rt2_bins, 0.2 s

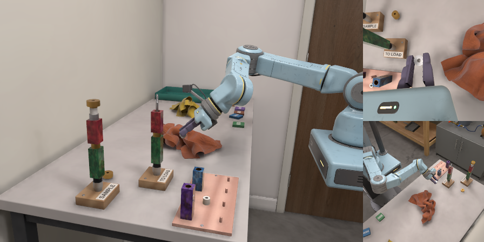R 604 216 114, 74 17 -65, 22 -98 -1, 18. Base. Camera 421 1055 399, 21 -93 -29, -97 -23 3

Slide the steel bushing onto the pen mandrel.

0 130 147 158 128 128 123 255 128 128 128
